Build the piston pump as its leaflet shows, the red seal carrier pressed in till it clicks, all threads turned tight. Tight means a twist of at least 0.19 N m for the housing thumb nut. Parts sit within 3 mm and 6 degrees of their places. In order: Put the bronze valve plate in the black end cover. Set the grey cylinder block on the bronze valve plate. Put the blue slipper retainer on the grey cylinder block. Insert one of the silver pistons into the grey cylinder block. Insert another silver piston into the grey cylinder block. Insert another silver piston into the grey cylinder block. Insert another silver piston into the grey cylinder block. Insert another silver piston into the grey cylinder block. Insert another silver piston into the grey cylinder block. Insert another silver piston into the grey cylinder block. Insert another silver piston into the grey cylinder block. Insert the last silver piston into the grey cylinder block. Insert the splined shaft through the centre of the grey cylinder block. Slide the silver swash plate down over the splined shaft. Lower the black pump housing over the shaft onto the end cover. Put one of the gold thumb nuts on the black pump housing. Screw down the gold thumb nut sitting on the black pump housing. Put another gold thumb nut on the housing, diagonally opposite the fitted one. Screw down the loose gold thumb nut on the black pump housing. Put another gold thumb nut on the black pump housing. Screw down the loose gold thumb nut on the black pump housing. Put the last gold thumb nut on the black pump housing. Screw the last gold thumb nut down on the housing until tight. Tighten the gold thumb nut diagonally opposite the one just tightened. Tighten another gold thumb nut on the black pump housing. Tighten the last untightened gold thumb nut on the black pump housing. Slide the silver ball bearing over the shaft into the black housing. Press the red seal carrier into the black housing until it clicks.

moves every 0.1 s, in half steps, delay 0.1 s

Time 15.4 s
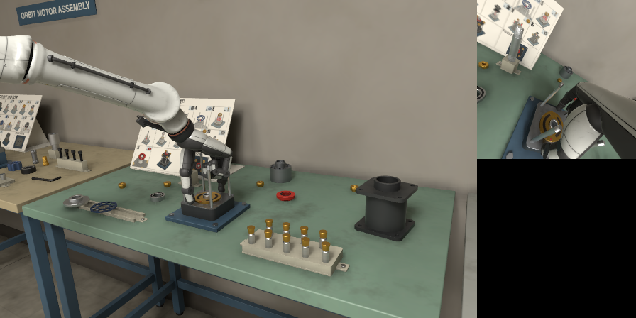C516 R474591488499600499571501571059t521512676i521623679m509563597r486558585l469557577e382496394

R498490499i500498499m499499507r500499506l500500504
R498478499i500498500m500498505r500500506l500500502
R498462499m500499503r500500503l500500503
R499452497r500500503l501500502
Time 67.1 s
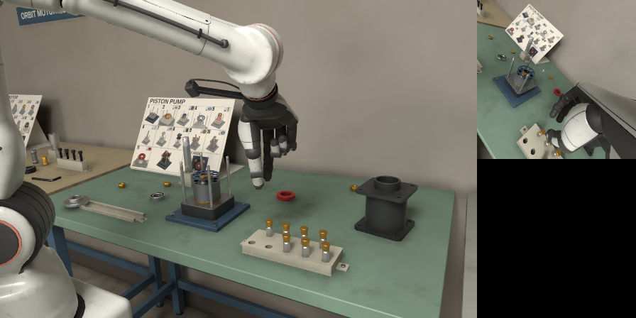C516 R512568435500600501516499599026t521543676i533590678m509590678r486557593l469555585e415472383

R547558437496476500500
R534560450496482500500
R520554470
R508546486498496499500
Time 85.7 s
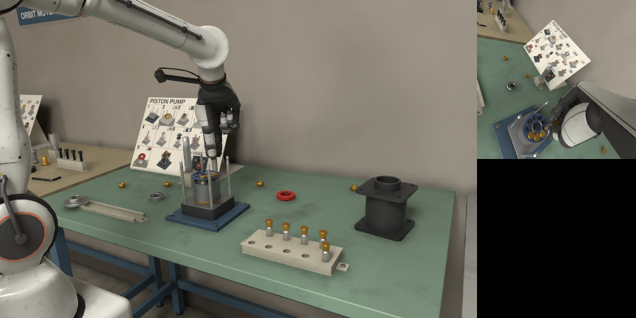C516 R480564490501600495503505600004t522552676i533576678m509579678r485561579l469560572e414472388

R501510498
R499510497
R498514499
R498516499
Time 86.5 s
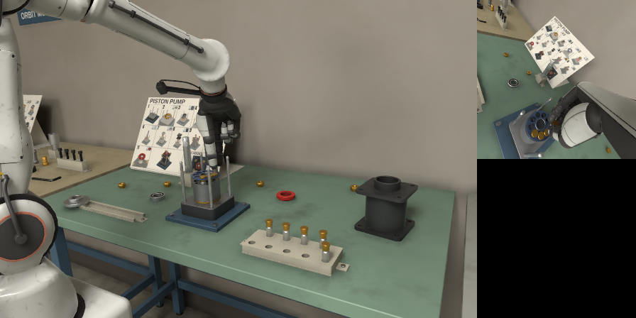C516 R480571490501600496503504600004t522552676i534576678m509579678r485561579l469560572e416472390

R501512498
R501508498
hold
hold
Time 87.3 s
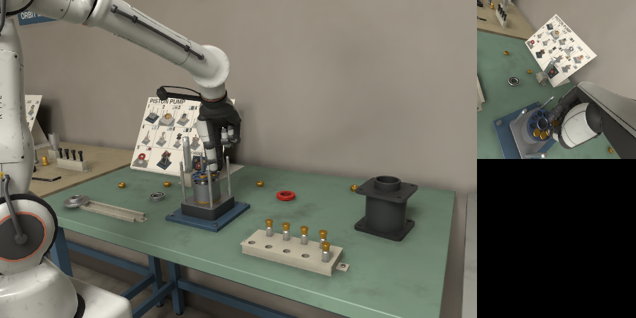C516 R480573490501600496502504600005t521551676i534576678m509579678r485561579l469560572e416472390

Rt500498500i500502500m500502500
Rt500497500i500502500m500502500
Rt500493500i500507500m500506499r500499502l500499502
Rt500489500i501514500m500510499r501496505
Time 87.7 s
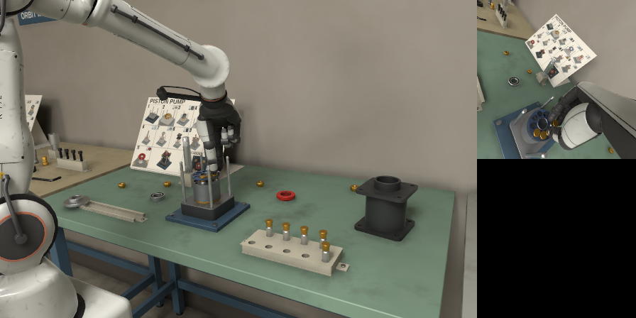C516 R480573490501600496502504600010t521550676i534579678m509582678r485561579l469560572e416472390

Rt500488501i500511500m500508500r500497508l500498506
Ri499506500m500504500r500499505l501497508
R499496497t501494501i499500500r500500504l501499505
R499482497t501500500m500499500r500500503l500501504
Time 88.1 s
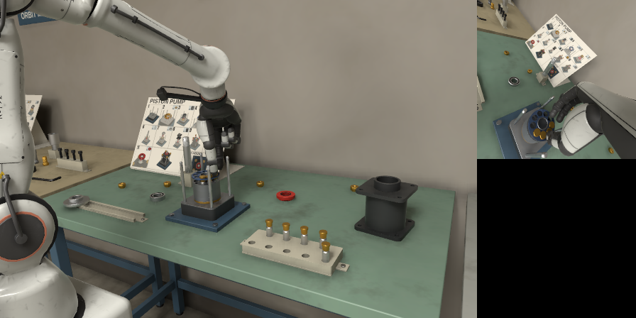C516 R480573490501600496502504600032t521537677i534591678m509591678r486558587l469556580e416472390

R501466498t500504500l501500502
R504454493500502500500t500506500r500500503
R508448486500504500500r500500503l501499501
R519452472500508500500r500500503l500499502
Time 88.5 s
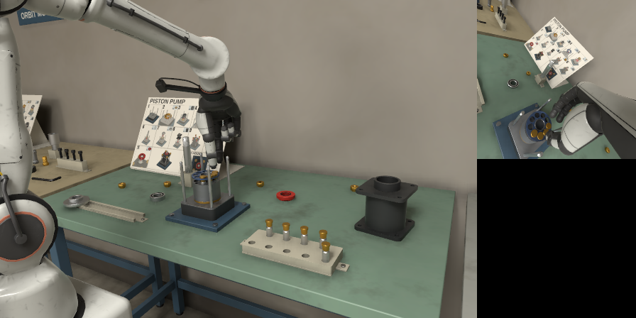C516 R481566489501600496504504600028t521541677i534590678m509590678r486557590l469557582e414472388

R534464455500514500500r500500503l500499502
R549486436500524500500
R557506422500530500500l501500501
R562516414500534500500
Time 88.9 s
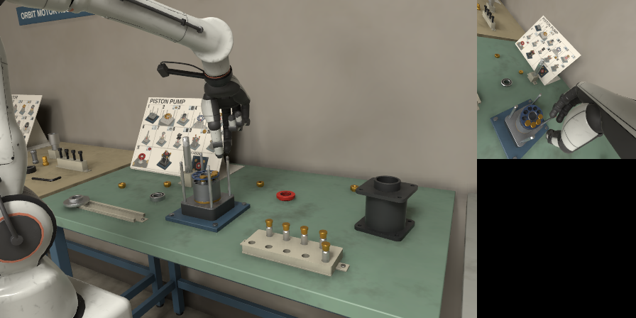C516 R489560478501600497517503598026t521542677i534590678m509590678r486557594l469556584e409471383

R565520413500536500500
R564520415500536500500
R562522414500536500500
R562522414499536497500
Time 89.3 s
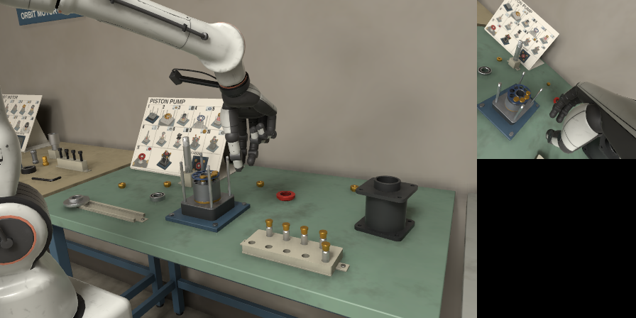C516 R503564459499600499543502590026t521542677i534590678m509590678r486557594l470556585e407471381

R564522415499536497500
R563522417498534499500
R565522413498536499500
R563522412498536496500
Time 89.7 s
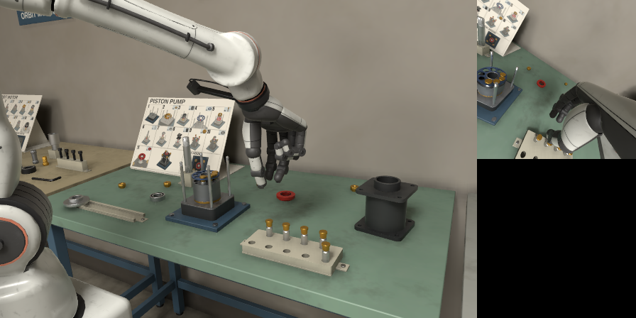C516 R517569441498600500566501576026t521542677i534590678m509590678r486557594l470556585e408471382

R562522414498536496500
R560522417499534497500
R559524419499530497500
R549532433497522498500
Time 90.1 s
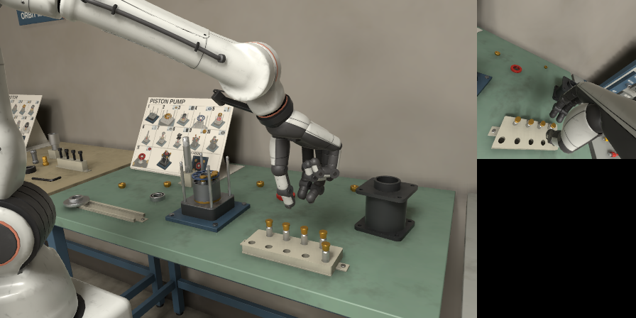C516 R530574422499600502583500556026t521542677i534590678m509590678r486557594l470556585e413471383

R536538451497514498500
R521544473
R511544486498502496500
R502528497
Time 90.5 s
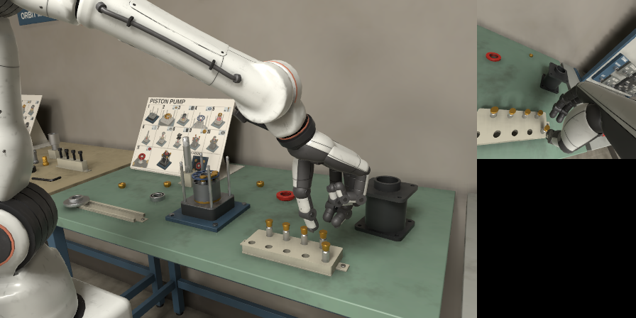C516 R537582413499600501587500548026t521542677i534590678m509590678r486557594l470556585e420472383

R498510499
hold
hold
hold
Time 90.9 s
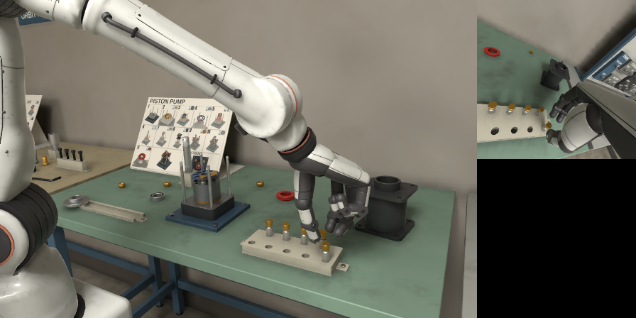C516 R537585413500600501588499548026t521542677i534590678m509590678r486557594l470556585e420472383

hold
R499500502
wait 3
R499512502
R498524503
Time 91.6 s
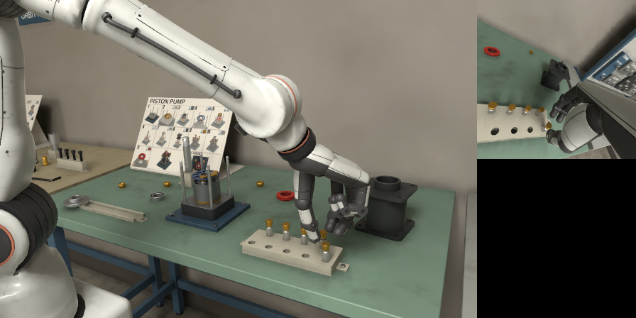C516 R538586413501600501588499548026t521542677i534590678m509590678r486557594l470556585e421472383

R496528502499502502500
R497524501
R497520501
R499514502
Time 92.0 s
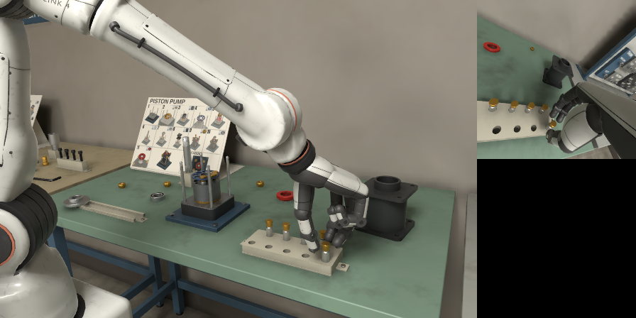C516 R537591414499600500588500548026t521542677i534590678m509590678r486557594l470556585e424473384

R499506502
hold
hold
hold
Rt500505500i500495500m500495500
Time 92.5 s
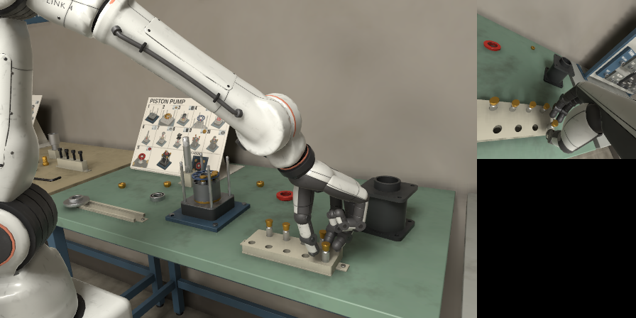C516 R537592414500600500588500548026t521542677i534590678m509590678r486557594l470556585e424473384

hold
Rt500505500i500495500m500495500
Rt500505500i500495500m500495500
Rt500505500i500495500m500495500
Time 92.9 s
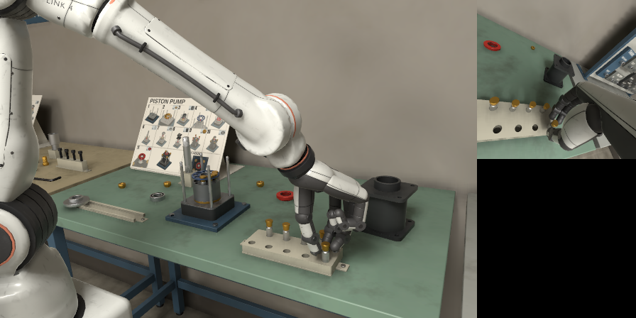C516 R537592414500600500588500548014t522548677i534584678m509584678r486557594l470556585e424473384

Rt500505500i500495500m500495500
Rt500505500i500495500m500495500
Rt500501500i500499500m500499500
Rt500506498i499498499m500498499r500500499l500500499
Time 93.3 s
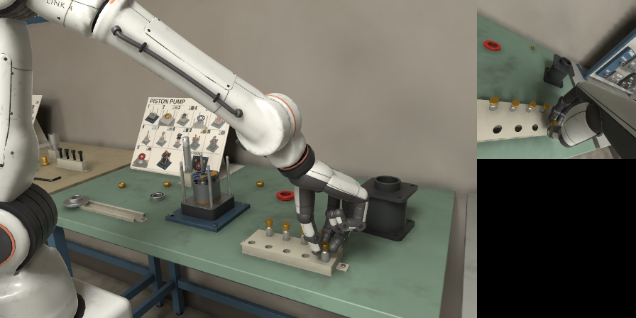C516 R537592414500600500588500548008t522551678i534580679m509580679r486557594l470556585e424473384

Rt500511496i499496498m500496497r500500496l500500496
Rt501514496i499494498m499494497l501500496
Rt501512496i499494498r500500496l501501496
R498492499t501512496i499494498m500493497r500500496l501501496
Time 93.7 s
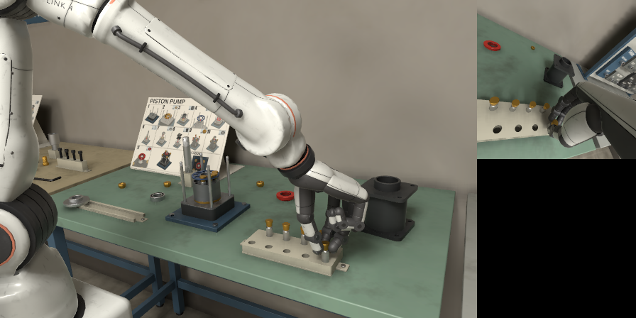C516 R537592414500600500588500548004t522554676i534579678m508580678r486557590l470556581e424473384

R498480499m500493497r500500496
R500466500t500510497r500501496l501501497
R499456502i498494498r500501496l500501497
R493448508500498500500
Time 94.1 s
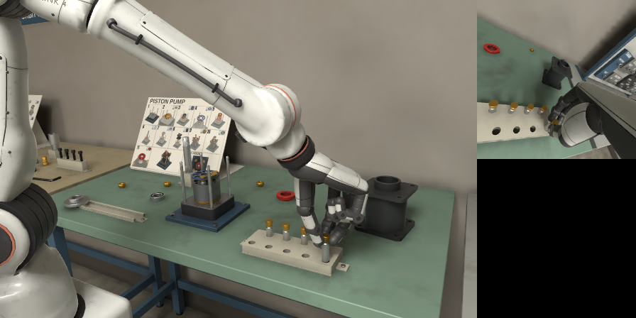C516 R537586414500600500588500548004t522554676i534579678m509580678r486558585l470558576e421472383

R484440519r499501496l500501497
R470438538500494500500
R456442560500490500500
R446452572499486502500r500502498l500501498
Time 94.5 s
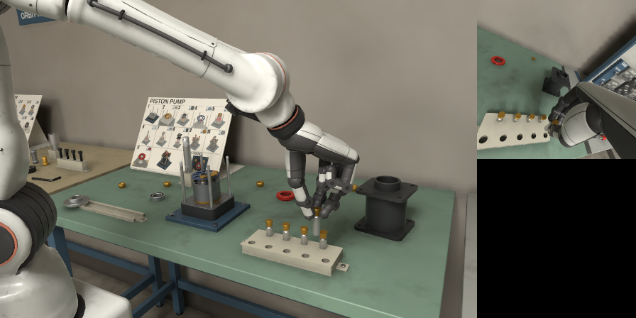C516 R531573422501600500586499551004t522554676i533579678m509580678r486558581l469559574e411471382

R440460578499482502500
R438466582502482501500
R438472582502482501500
R436474585501482503500
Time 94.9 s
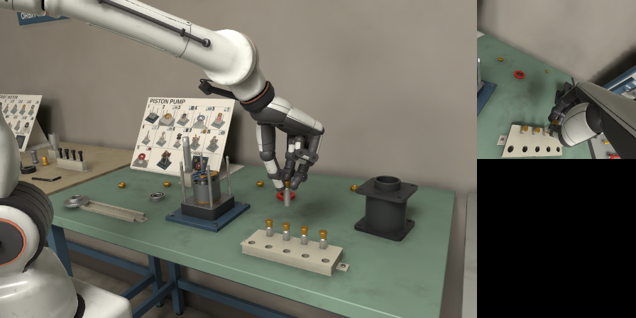C516 R518566439501600499579500562004t522554676i533579678m509580678r486560580l469560572e403471380

R434476584502482504500
R436478585502480504500
R437480583503480502500
R436480585502482501500
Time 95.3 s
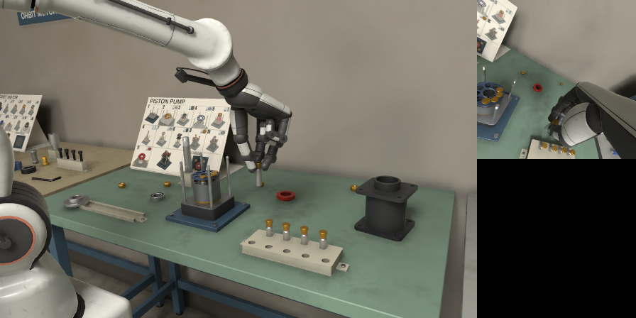C516 R504561458501600499569500572003t522554676i533579678m509580678r486560580l469560572e400472377

R434480584501482503500
R434482584502482504500
R435484587503482502500
R437488583503482502500
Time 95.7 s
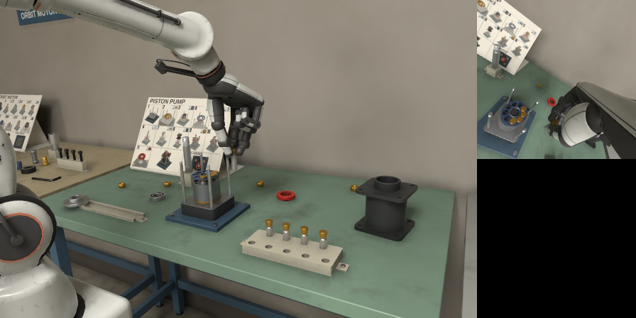C516 R490557476501600499559501581003t522554676i533578678m509580678r486560580l469560572e402471377

R440494578503486502500
R450504566503490502500
R461514551
R473520533
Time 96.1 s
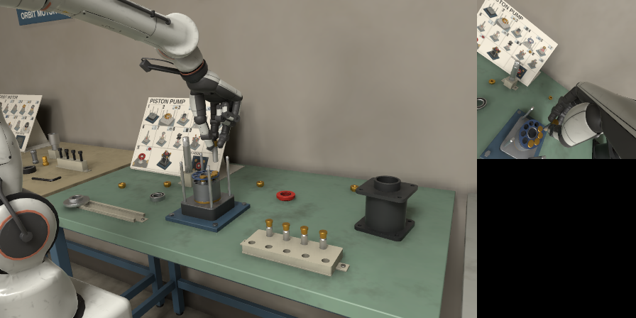C516 R479557491500600499553501585003t522554676i533578678m509580678r486560580l469560572e406471380

R488528516502498501500
R497524505
R500512500
R498502499
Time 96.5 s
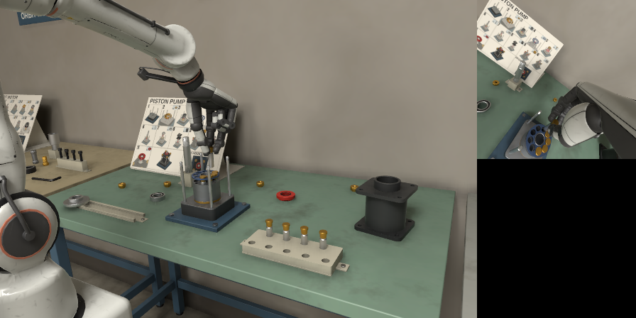C516 R478562494500600499552501585003t522554676i533578678m509580678r486560580l469560572e407471381

hold
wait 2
Rt499510497r499501499
hold
R502500497
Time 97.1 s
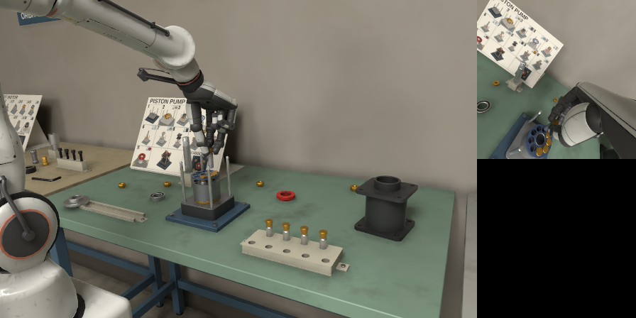C516 R477562494500600500552500585003t522554676i533578678m509580678r486560579l469560572e407471381

hold
hold
hold
R498500496504500498500
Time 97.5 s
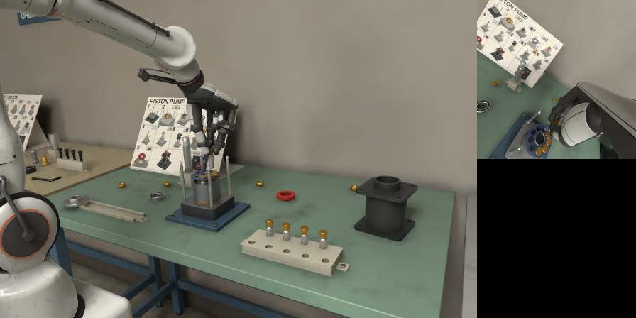C516 R478562493500600500552500585003t521554676i533578678m509580678r485561579l469560572e407471381

R496502495505500496500
R496506495505500496500
R499510497
R501512498
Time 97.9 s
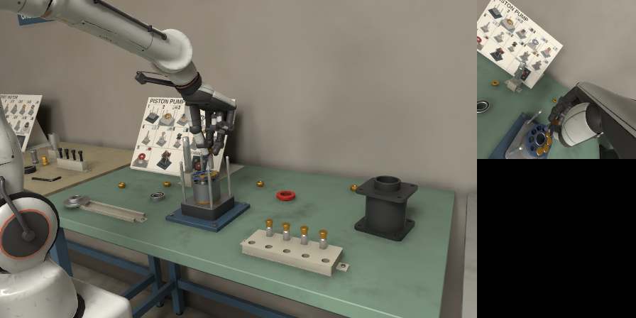C516 R477564493502600503552496585003t521554676i533578678m509580678r485561579l469560572e406471379

R500512500
R500514500
R499516497
R499516497
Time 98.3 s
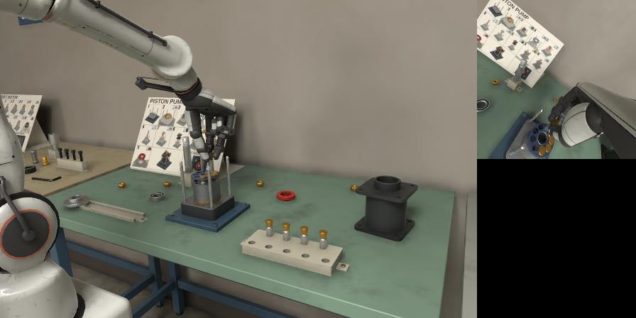C516 R477567493502600503552497585003t521554676i533578678m509580678r485561579l469560572e407471381

R501518498
R501518498
R501516498
R499512497
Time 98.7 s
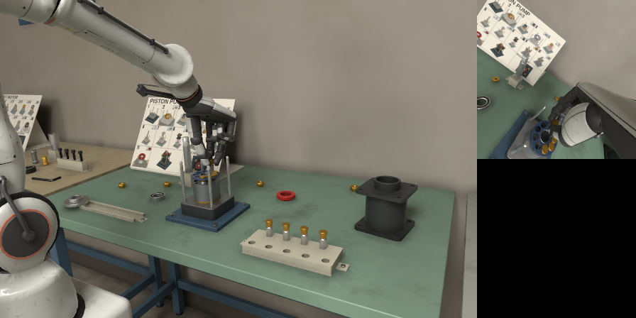C516 R477571493502600503552497585003t521554676i533578678m509580678r485561579l469560572e408471382

R499510497
hold
hold
hold
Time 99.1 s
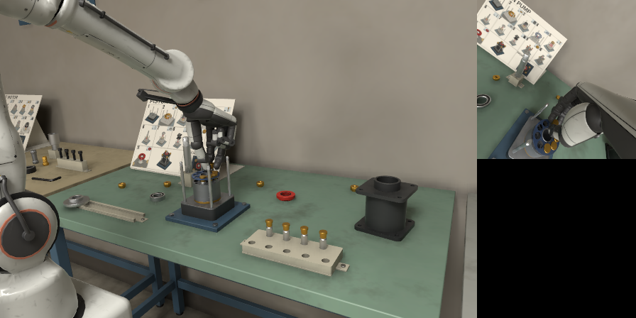C516 R477573493502600503552496585003t521554676i533578678m509580678r485561579l469560572e408471382

Rt500508498i499496499m500495498
Rt500503499i500499499m500498499
Rt500499500i500501500m500501500
Rt500499500i500501500m500501500
Rt500498500i500502500m500502500
Rt500498500i500502500m500502500
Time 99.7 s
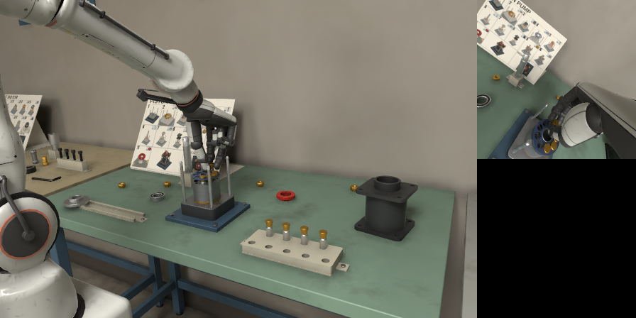C516 R477573493502600503552496585007t521552677i534580678m509581678r485561579l469560572e408471382

Rt500494500i500506500m500506500r500499502l500499502
R500500500t500492500i500511500m500509500r501496504
Ri500508500m500507500r500498509l501497507
Rm500503500r500499506l502496506
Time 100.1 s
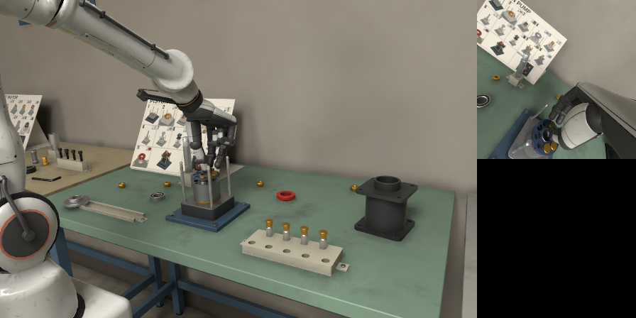C516 R477573493502600503552496585022t521545677i534588678m509589678r486558582l468559574e408471382

Rr500500504l501498507
Rr500500503l501499505
R501496498r500500503l500501504
R501484498r500500503l501500503
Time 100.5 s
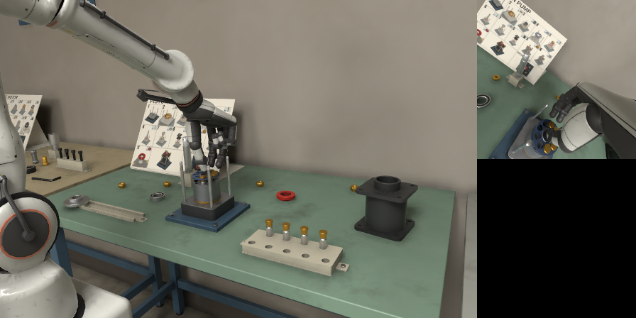C516 R477573493502600503552497585026t521543677i534590678m509590678r486558589l470555582e408471382

R499470497r500500503
R502458492500502500500r500500503
R510454483
R525452466499506502500
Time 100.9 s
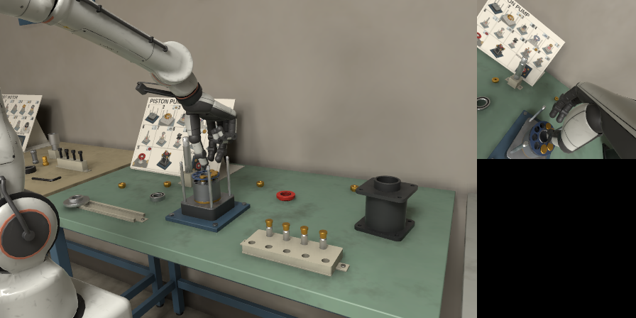C516 R478566492502600503553496585026t521543677i534590678m509590678r486557593l470555584e406471379

R537456445499510502500
R549468429497512501500
R554482420497514501500
R556492417497514501500
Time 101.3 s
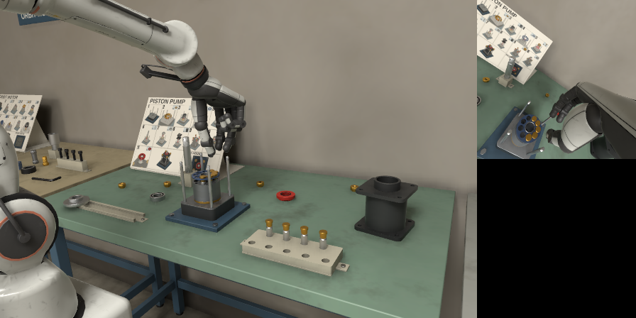C516 R487558479502600502559497581026t521543677i534590678m509590678r486558593l470555585e400472375

R556496417497514501500
R556504417497516501500
R557512420497516501500
R555526419496514500500
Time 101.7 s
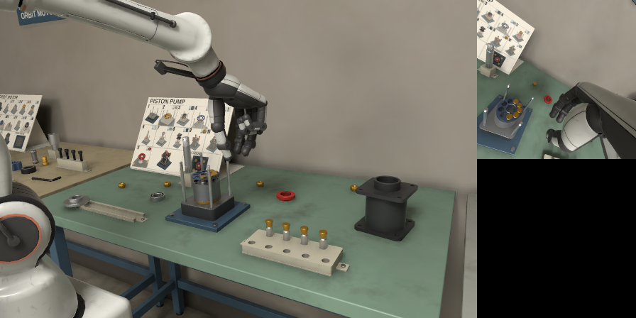C516 R498558462501600502568498574026t521543677i534590678m509590678r486558593l470555585e397472375

R552540424496514500500
R546556434497516501500
R536570447497514501500
R524576463496510500500
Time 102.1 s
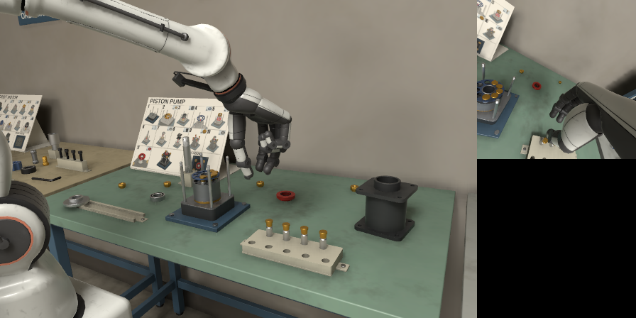C516 R509567446500600502575499566026t521543677i534590678m509590678r486558593l470555585e400472378

R513572478497508498500
R506562490
R501548494
R499528497
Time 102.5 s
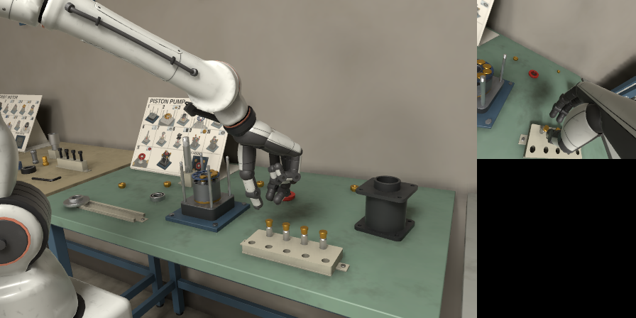C516 R512582442499600500578500563026t521543677i534590678m509590678r486558593l470555585e405471381

hold
hold
hold
R500516500
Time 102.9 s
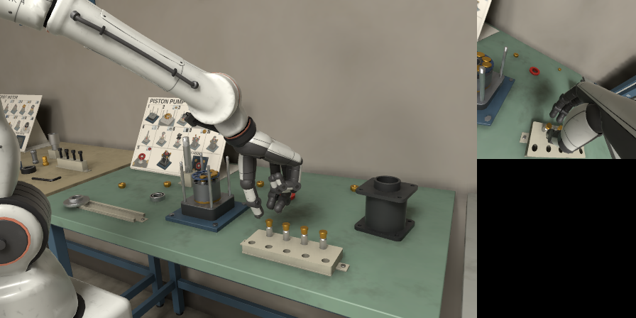C516 R512584442500600500578500563026t521543677i534590678m509590678r486558593l470555585e406471381

R500530500
R499534502
R499528502
R498522499
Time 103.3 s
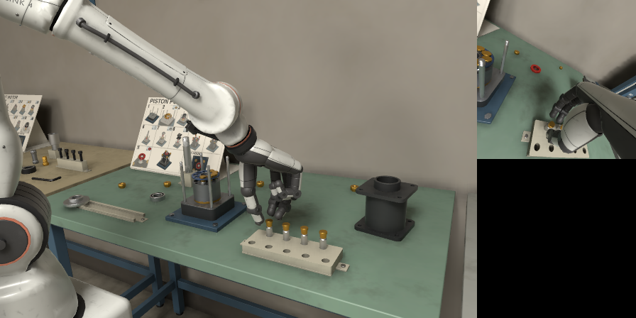C516 R512590442500600500578500563026t521543677i534590678m509590678r486558593l470555585e409471383

R498518499
hold
hold
hold
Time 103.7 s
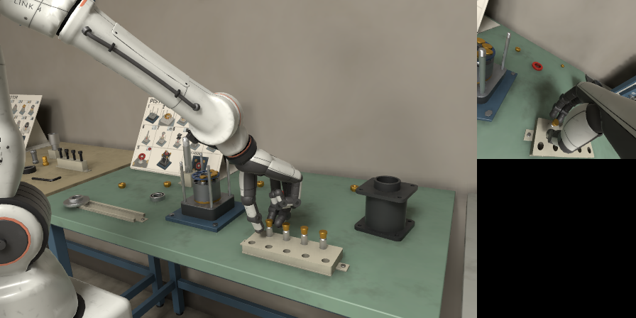C516 R512593442500600500578500563026t521543677i534590678m509590678r486558593l470555585e411471383

hold
hold
hold
R500500500
R499500502
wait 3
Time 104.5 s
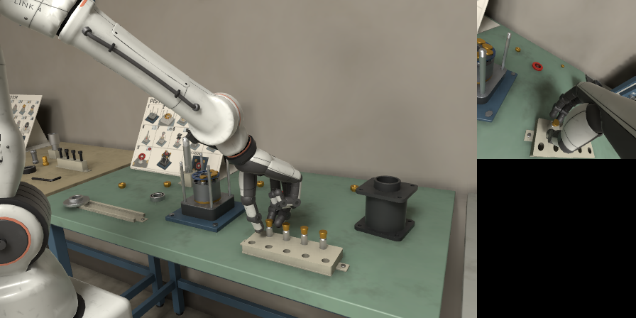C516 R512593443500600500578500563026t521543677i534590678m509590678r486558593l470555585e411471383

Rt500505500i500496500m500495500
hold
Ri500496500m500495500
Rt500504500i500496500m500495500
Rt500504500i500496500m500495500
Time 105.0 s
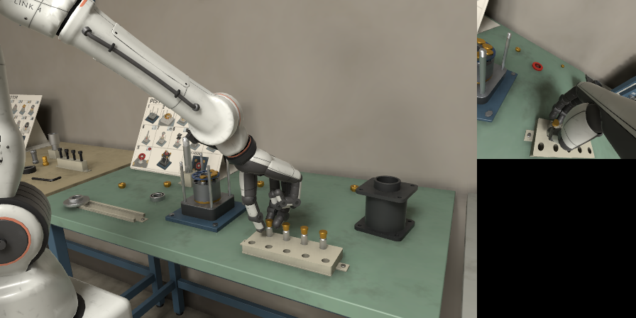C516 R512593443500600500578500563015t521548677i534586678m509584678r486558593l470555585e411471383

Rt500504500i500496500m500495500
Rt500504500i500495500m500494500
Rt500499500m500500499
Ri500495500
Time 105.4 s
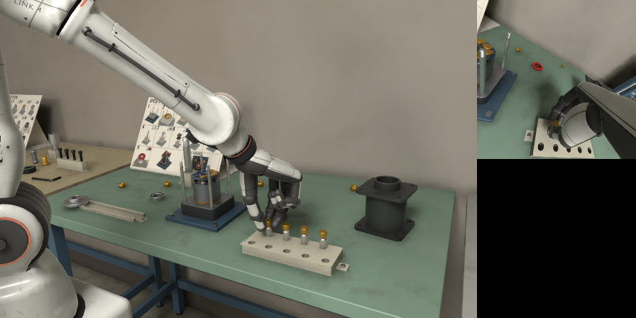C516 R512593443500600500578500563008t522551677i534580678m509580679r486558593l470555585e411471383

Ri500495500
Ri500495500
Rt500503499i499499499
Rt500507498i499499499m500498499r500500498l500500498
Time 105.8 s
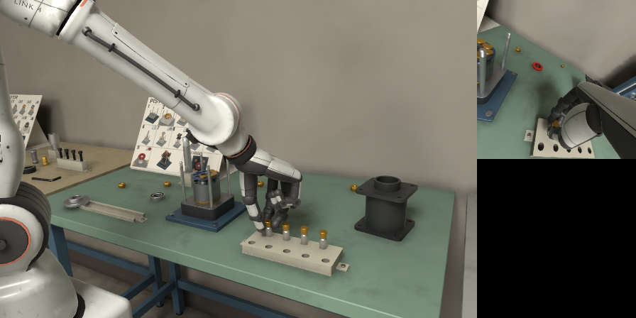C516 R512593443500600500578500563007t521550677i534575678m509581678r486558593l470555585e411471383

Rr500500496l501500496
R500492500t500506499i499498499m500497499r500500496
R500482500t500506499i499497499m500496499r500500496l501501496
R498470499t500506498r500500496l501501496
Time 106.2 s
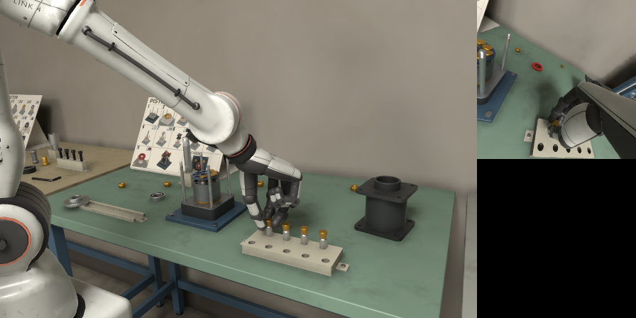C516 R512592443500600500578500563005t521553676i533576678m509581678r486557589l470556580e410471383

R498460499t500507498i499496499m500495498r500501496
R496450502t501508498m500494498r500501496l500501497
R495440509500502500500r500501496l500501497
R484432523t501509497i499495498m500494497r499501496l500501497
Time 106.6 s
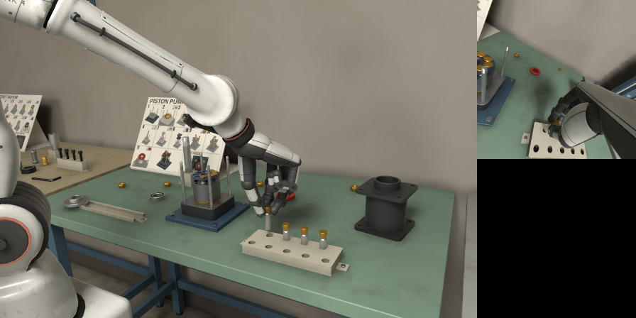C516 R511581443501600500578499562004t522553676i533576678m509581678r486558584l470557576e404471380

R467434543499504502500t500510497r499501496l500501497
R454440559499506502500m499494497
R449450567500508500500r500502498l500501498
R445458574500508500500
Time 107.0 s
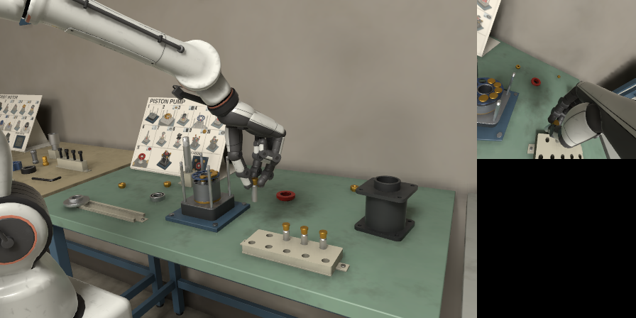C516 R502568455501600500581499558003t522554676i533575677m508581678r486559580l469559573e398472375

R444466576501508503500
R443468578501506503500
R442472575501506503500
R441474577502508501500
